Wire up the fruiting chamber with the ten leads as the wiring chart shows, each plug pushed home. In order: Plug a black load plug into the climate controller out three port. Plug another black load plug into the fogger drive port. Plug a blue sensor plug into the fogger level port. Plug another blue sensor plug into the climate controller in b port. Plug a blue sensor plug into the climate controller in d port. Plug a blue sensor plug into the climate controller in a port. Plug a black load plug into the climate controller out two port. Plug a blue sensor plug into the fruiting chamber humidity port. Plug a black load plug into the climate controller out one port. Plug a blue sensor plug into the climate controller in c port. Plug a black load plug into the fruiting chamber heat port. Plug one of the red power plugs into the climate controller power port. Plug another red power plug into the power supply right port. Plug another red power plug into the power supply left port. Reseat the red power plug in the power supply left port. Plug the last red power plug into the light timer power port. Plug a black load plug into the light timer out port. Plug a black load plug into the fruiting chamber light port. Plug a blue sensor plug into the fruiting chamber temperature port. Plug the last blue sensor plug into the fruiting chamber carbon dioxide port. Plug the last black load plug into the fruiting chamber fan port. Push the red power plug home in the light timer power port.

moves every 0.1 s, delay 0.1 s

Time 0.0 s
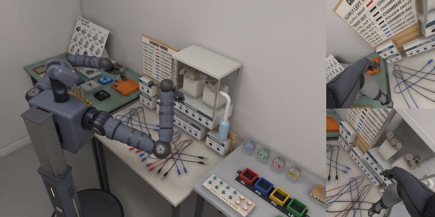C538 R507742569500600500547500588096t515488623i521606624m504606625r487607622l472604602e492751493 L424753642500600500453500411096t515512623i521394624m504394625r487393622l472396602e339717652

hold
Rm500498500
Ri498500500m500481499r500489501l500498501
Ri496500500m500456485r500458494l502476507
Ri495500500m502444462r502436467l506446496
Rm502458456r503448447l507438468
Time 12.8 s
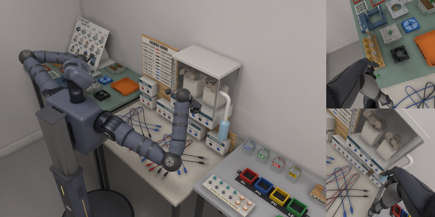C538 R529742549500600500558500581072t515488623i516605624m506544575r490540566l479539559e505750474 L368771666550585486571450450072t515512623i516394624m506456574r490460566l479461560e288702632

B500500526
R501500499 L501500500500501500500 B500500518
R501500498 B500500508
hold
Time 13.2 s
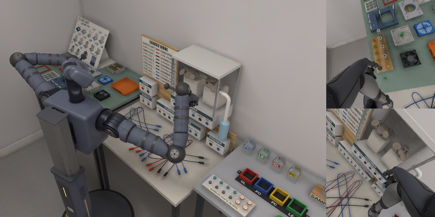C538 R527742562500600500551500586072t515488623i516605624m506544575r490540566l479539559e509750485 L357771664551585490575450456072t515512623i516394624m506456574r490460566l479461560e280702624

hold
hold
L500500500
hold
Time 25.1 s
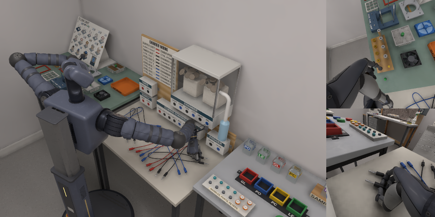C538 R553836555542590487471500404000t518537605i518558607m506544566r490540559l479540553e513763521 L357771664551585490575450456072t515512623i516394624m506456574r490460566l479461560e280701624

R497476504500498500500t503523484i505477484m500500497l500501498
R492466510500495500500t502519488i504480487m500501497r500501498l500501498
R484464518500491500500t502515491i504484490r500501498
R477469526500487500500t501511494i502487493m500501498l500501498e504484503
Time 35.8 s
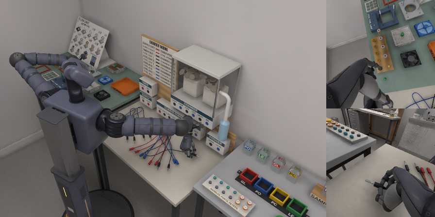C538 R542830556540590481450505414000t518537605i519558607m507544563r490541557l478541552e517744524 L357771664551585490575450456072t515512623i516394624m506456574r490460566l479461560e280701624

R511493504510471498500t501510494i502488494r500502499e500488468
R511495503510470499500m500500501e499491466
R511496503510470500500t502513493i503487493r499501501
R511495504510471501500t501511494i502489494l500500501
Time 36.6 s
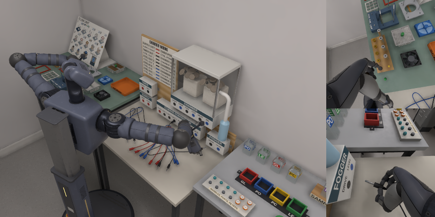C538 R551824562526585545536535413002t518535605i518558607m507545562r489544556l478542551e514738495 L357771664551585490575450456072t515512623i516394624m506456574r490460566l479461560e280702624

R514502505506478504500t502518489i502483488
R514505505504482504500t504521486i499481486
R513507504503489502500t504517490i501484490r500500499
R510507504502495501500t504513493i502488493l501500499
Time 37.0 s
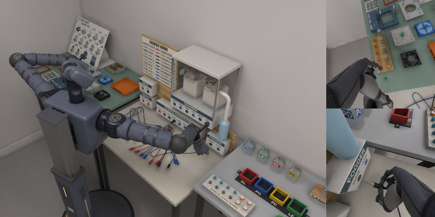C538 R556825564506582557557544431001t517536605i520558607m507545562r489544556l478542551e512738489 L357771664551585490575450456072t515512623i516394624m506456574r490460566l479461560e280702624

R506505502500498500500t502511494i502490494
Rl501500500
R500500500500500500500
hold
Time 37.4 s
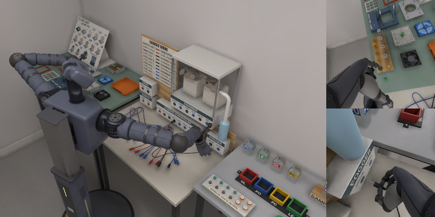C538 R559827566500581559562546436002t519535605i518558607m507545562r490543555l478542550e513738491 L357771664551585490575450456072t515512623i516394624m506456574r490460566l479461560e280702624

hold
R501499500497497503500
R503498502495494505500
R504498504496495504500
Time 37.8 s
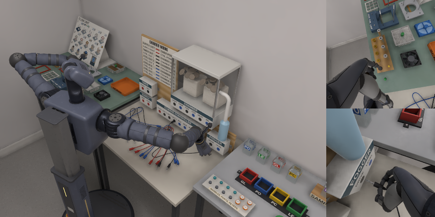C538 R559827565497582558562547437002t519535605i518558607m507545562r490543555l478542550e513738491 L357771664551585490575450456072t515512623i516394624m506456574r490460566l479461560e280702624

R503499503
R503500503
R503500503
R504500503e502497506
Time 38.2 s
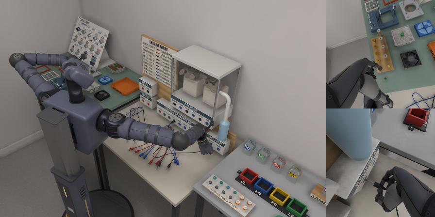C538 R560827567492583554563547438002t519535605i518558607m507545562r490543555l478542550e514738494 L357771664551585490575450456072t515512623i516394624m506456574r490460566l479461560e280702624

R504500504
R503500503
R501500501
hold
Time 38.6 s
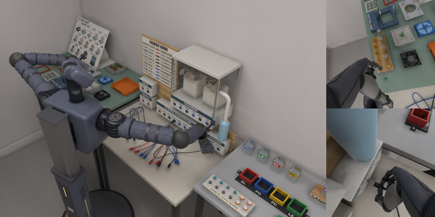C538 R562827568492583554563547438002t519535605i518558607m507545562r490543555l478542550e515737496 L357771664551585490575450456072t515512623i516394624m506456574r490460566l479461560e280701624

hold
R503500502500501500500
R505500505
R505500506
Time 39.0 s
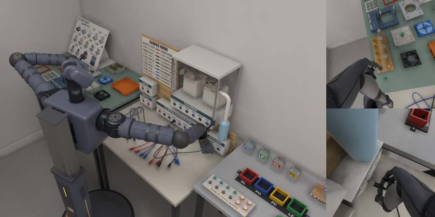C538 R563827568492583555562547437002t519535605i518558607m507545562r490543555l478542550e515737497 L357771664551585490575450456072t515512623i516394624m506456574r490460566l479461560e280701624

R505500507t502513494i503488493r500500501
R505500508t502516492i503485491
R505500509t502518490i502482488
R506498510501501500500t503520488i500479484
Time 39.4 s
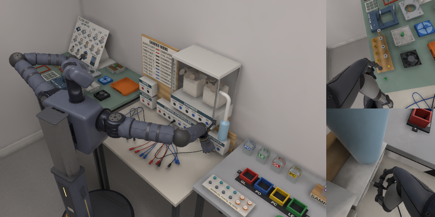C538 R564827570492584554562547437001t518536605i523559608m507545562r490543556l478542551e515737500 L357771664551585490574450456072t515512623i516394624m506456574r490460566l479461560e280701624

R507499511t505522486i503478483
R508500511t506524484i505476481
R507500511t507524484
R505499508i506476482
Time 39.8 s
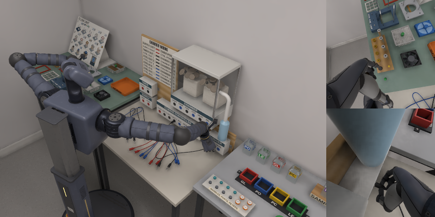C538 R566827573493583555561547436000t516537604i519558607m507545562r490543556l478542551e516738503 L357771664551585490574450456072t515512623i516394624m506456574r490460566l479461560e280701624

R504499507
hold
hold
R501500503t504513493i503486492
R499500499500500500500t500499500i500499500
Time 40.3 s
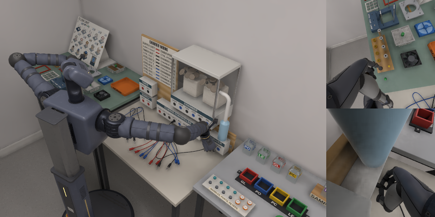C538 R567827573493584555561547436000t516537604i518558607m507545562r490543556l478542551e516738504 L356771664552585490574450456072t515512623i516394624m506456574r490460566l479461560e280701624

R499500499t500498500i500501500
R498500500t500498500i500502500
R494494497499501500500t500496501i500503499
R489488492499503500500
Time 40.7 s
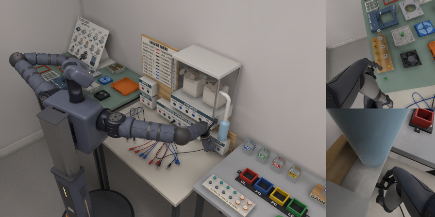C538 R567827573493583555561547436004t516535605i518561607m507545562r490543556l478542551e516738503 L357771664551585490575450456072t515512623i516394624m506456574r490460566l479461560e280701624

R480485485499510499500t500498500
R471486481498518497500t500496500i499503499m500499502r500499501l500499501
R469491483496526496500t500488501i498512500m500498506r500500503
R471497488495531496500t498483507i497520509m500498507r500499504l501498505
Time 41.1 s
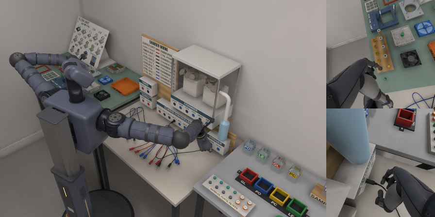C538 R560822568500584554554545429008t516531605i518563607m507545562r490543556l478542551e514736494 L357771664551585490575450456072t515512623i516394624m506456574r490460566l479461560e280701624

R474500492494533496500t498482513i498516512m500499507r500497505l501499503e506498518
R477501494493534497500t498486511m500500506r500498506l501499506e508497527
R478501495492534498500t499492507i500505505r500500503
R478501495492534499500t499497502m500500503r500501503l500499504
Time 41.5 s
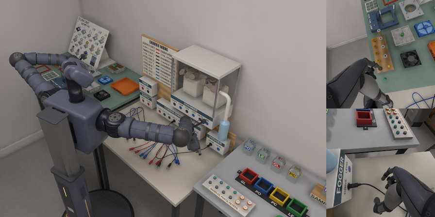C538 R548820562531587537513535407038t514511617i515584618m507543571r490540562l479540555e515736499 L357771664551585490575450456072t515512623i516394624m506456574r490460566l479461560e280701624

R479501496492534500500t500499501r500500502l500500502
R480502497492534500500t502500500
R481502498493534501500
R482501498493534502500r500499501e501503524
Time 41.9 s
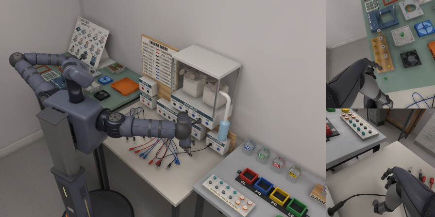C538 R540821559544590507465524409043t514508619i515587620m507543574r490541565l478539559e517737512 L357771664551585490575450456072t515512623i516394624m506456574r490460566l479461560e280701624

R482501497493534503500e500503519
R482501497494533504500e500505515
R482501496494533505500
R483501496495533505500
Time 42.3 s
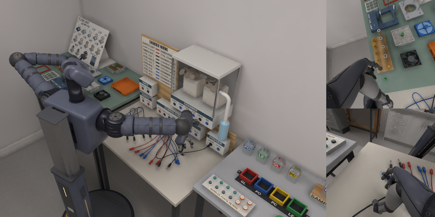C538 R531821557536590476424513436042t515508619i515587620m507543574r490540566l478539559e518739521 L357771664551585490575450456072t515512623i516394624m506456574r490460566l479461560e280701624

R484501496496531506500
R486501496496528506500
R489501497497522505500
R492501498499516503500
